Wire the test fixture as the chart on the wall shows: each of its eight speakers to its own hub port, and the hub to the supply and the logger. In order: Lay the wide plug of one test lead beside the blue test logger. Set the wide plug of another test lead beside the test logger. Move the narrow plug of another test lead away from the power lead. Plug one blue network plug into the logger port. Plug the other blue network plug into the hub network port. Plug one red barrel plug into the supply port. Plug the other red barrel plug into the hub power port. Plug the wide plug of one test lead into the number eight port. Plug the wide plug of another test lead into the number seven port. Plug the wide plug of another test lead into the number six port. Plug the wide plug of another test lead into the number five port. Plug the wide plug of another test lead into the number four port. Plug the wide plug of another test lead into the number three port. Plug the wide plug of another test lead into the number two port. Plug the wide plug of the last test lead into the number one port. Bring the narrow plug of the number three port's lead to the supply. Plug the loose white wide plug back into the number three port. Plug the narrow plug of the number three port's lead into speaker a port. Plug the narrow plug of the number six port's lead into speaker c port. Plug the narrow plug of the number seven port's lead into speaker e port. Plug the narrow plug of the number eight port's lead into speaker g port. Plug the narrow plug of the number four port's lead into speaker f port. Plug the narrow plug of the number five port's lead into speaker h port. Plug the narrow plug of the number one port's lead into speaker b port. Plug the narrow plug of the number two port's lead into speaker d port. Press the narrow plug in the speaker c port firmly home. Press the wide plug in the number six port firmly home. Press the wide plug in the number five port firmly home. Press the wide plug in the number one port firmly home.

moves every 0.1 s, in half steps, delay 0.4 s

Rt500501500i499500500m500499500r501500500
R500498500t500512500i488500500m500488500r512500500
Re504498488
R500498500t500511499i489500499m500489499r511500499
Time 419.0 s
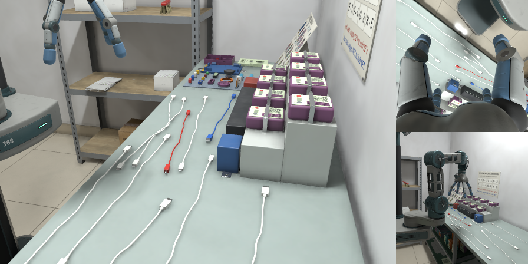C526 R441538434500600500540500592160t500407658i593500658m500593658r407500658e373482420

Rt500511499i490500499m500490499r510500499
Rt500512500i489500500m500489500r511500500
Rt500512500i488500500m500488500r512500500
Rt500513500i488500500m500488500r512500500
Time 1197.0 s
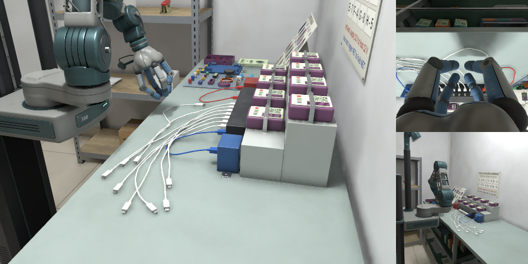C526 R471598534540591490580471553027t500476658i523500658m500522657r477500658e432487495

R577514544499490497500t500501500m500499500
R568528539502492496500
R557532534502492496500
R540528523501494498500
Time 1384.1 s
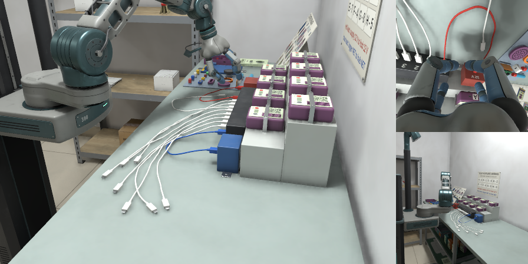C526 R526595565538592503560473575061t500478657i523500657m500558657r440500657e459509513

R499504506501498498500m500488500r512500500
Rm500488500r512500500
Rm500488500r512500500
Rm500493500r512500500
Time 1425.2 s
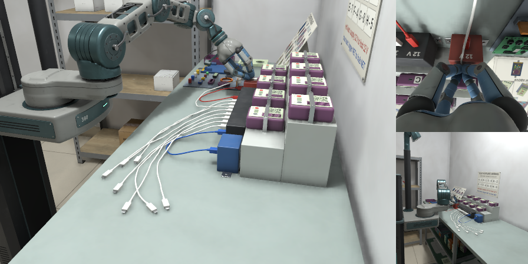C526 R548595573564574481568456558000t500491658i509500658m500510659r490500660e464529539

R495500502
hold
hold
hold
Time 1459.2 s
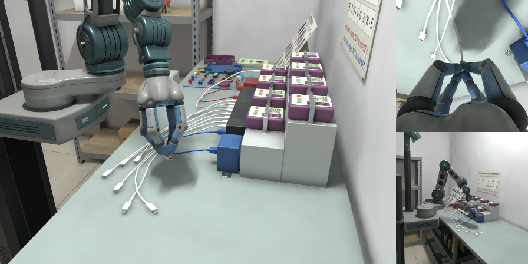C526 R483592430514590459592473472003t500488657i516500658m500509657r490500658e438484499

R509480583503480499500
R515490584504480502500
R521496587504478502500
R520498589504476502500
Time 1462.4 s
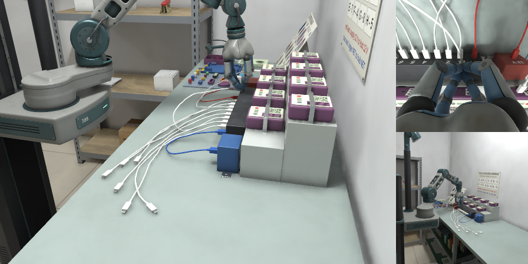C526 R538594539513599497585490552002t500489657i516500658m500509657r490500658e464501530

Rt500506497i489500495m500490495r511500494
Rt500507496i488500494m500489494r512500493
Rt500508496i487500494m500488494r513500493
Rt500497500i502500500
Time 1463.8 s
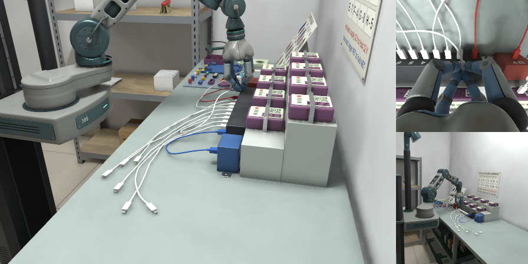C526 R538595539514599497585489552009t500481657i520500658m500509657r490500658e464501530

Rt500496500i502500500
Rt500496500i502500500
R498506499498500499500i502500500
R498506499496500494500i502500500
R496508500495502484500i502500500
R493510501492502476500i502500500
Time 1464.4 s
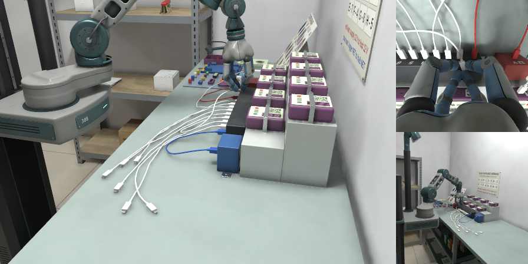C526 R538595539514599497585489552015t500476657i523500658m500509657r490500658e464501530

R491510500491500469500i502500500m500489494
R491510500490500466500i502500500
R491512500490500466500i502500500
R493512501490500466500i502500500
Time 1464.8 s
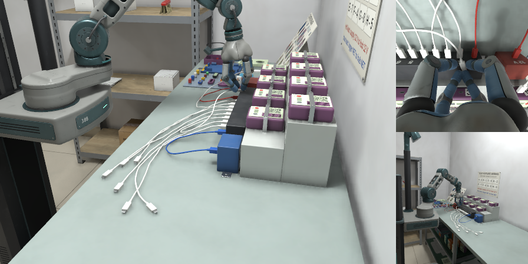C526 R538595539520598496584485552016t500474657i525500658m500509657r490500658e461500532

R493510501491500473500i502500500
R494510499494502481500i503500500
R498508499497500489500
R498506499497500496500
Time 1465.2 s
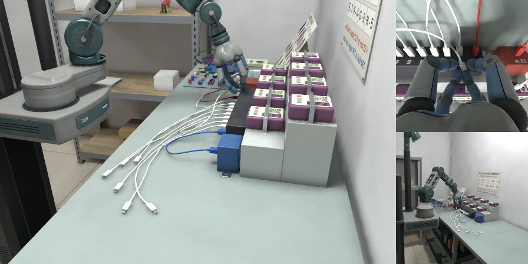C526 R537596539546588490577466554016t500474657i527500658m500509657r490500658e449496537

hold
hold
Rt500505500i495500500m500496500r504500500
Rm500497500
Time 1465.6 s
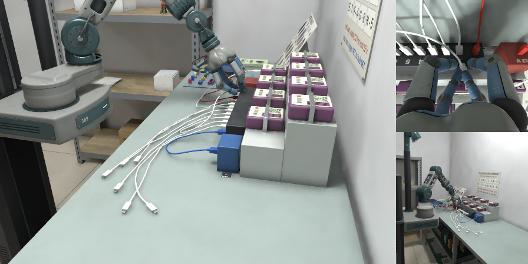C526 R537596540557581487572458555017t500474657i530500658m500509657r490500658e447496538

Rt500505500i494500500r504500499
Rt500505500i494500500m500499499r504500498
Rt500505500i494500500
Rt500503500i494500500
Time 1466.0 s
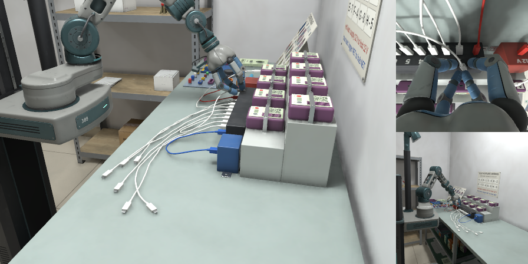C526 R537596540557581486572458555016t500475657i529500658m500510658r490500658e447496539

Rt500505497i490500495m500488493r513500493
Rt500514492i477500487m500474484r526500483
R498500499t500518489i472500482m500468478r531500478
R493498501i474500484
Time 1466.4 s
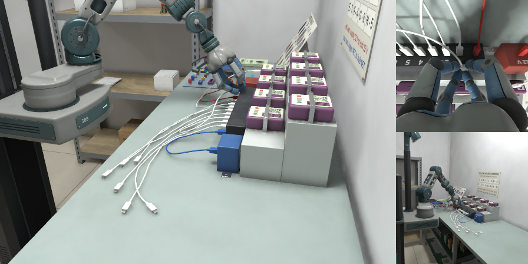C526 R536597539557581486572458555012t500481658i523500658m500512659r490500659e447496539

R486494502t500515492r528500480
R480492503
R479494505
R479494505
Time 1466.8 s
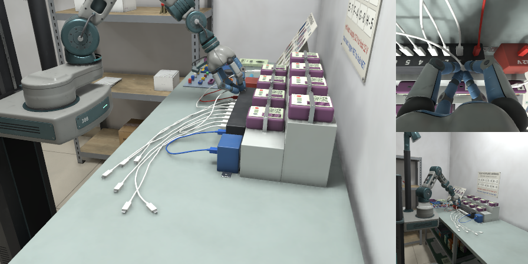C526 R536597539557581486572458555009t500484656i521500657m500511659r493500657e447496539

R484496505
R489498503
hold
R498500499
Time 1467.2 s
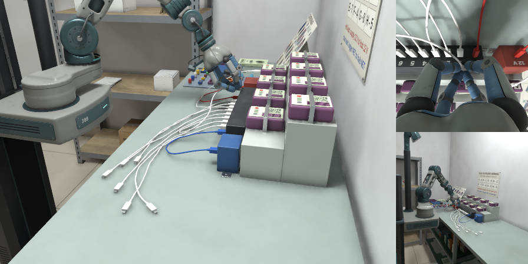C526 R532595540557581486572458555008t500484656i521500657m500511658r494500657e443494539

hold
hold
Rt500513494i473500484m500489493r508500494
Rm500507500r493500500
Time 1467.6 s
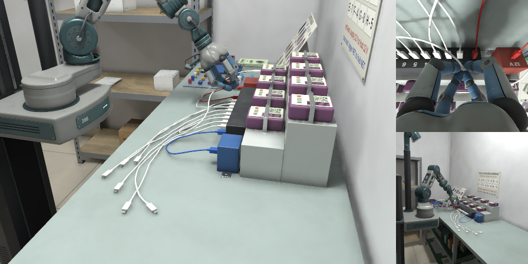C526 R530595541557581486572458555008t500484656i521500657m500511658r494500657e442493539

hold
Rt500513493m500516505r484500506
Rm500516505r484500506
Rm500516504r484500505
Rm500516503r484500504
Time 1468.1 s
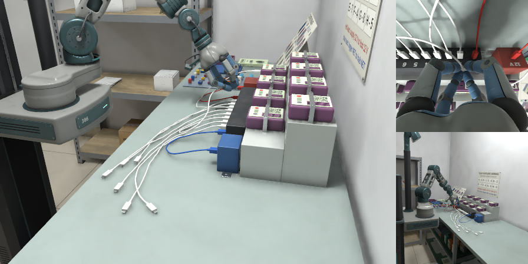C526 R530595541557581486572458555011t500484656i520500657m500514658r490500657e442493539

Rm500517502r483500503
Rm500517502r483500503
Rm500517501r483500501
Rm500517500r483500500
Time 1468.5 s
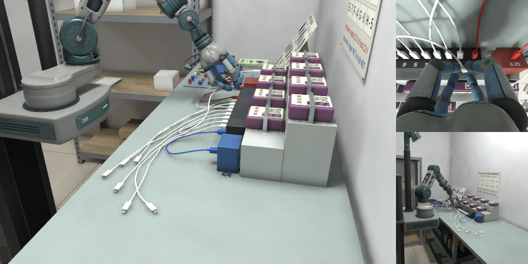C526 R530595541557581486572458555029t500484656i520500657m500532663r473500663e442493539

hold
R500498500
R503494499499502497500
R508486497497504492500
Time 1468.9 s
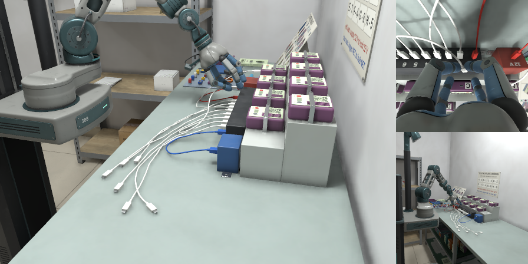C526 R530595541557581486572458555047t500484656i520500657m500550665r455500666e442493539

R513480497497504487500
R513476496496506487500
R513478493497506487500e488504510
R509482496498504490500
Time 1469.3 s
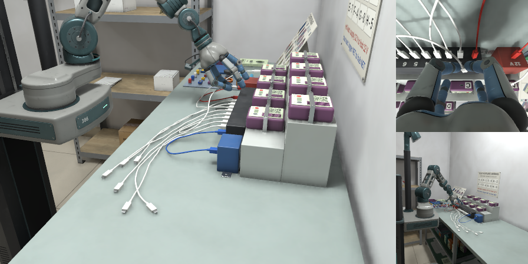C526 R531594541558580485572458555058t500484656i520500657m500561665r443500666e441493540

R504490497498502495500
hold
hold
hold
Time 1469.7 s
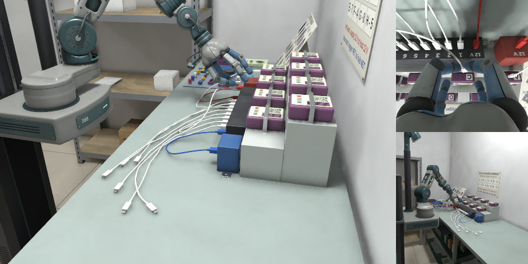C526 R533590540564575482571453553058t500484656i520500657m500562665r443500666e440494541

Rm500506498r494500498
Rr490500498
Rm500506497r489500498
Rm500506497r488500498
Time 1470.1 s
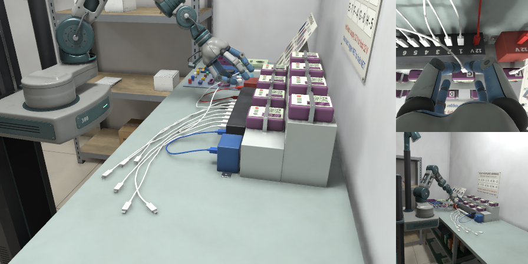C526 R534588539565573481570452553058t500484656i520500657m500562665r443500666e439494542

Rm500508497r488500497
Rm500510497r489500497
Rm500511497r489500497
hold
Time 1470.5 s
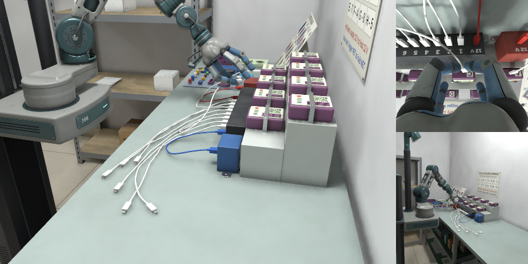C526 R534588539565573481570452553064t500484656i520500657m500568663r433500664e439494542

hold
R505500498502504501500
R511500497504508500500
R517502493508516502500
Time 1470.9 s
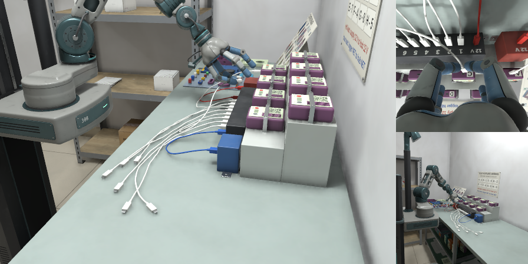C526 R534588539565573481570452553077t500484656i520500657m500580659r419500660e439494542

R522502491513522502500
R527502491513524500500
R530502490513522500500
R525502490511518501500
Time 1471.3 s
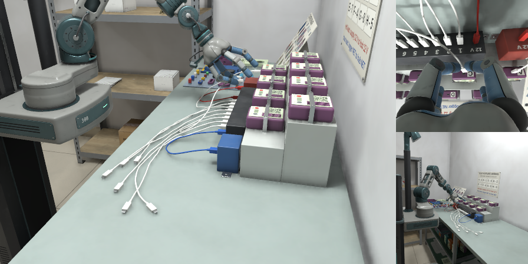C526 R536589539564574479573451547078t500484656i520500657m500582658r417500660e441495542

R520502492507512499500
R513502496503506499500
hold
R503498499
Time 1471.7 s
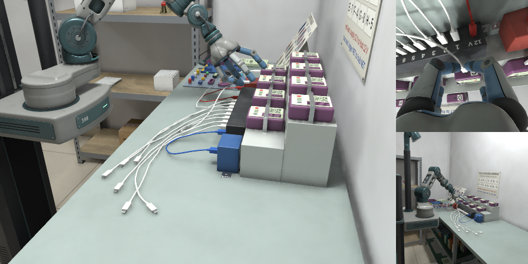C526 R542589537559577476580447529078t500484656i520500657m500582658r417500660e447497542

hold
hold
hold
R503500499m500501499r496500498
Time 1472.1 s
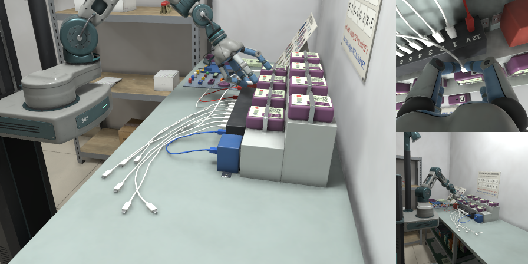C526 R544590536559577475581447526078t500484656i520500657m500582658r417500660e448498542

R505502498
R508502497
R508500497
R508498497
R509498496
R510498494
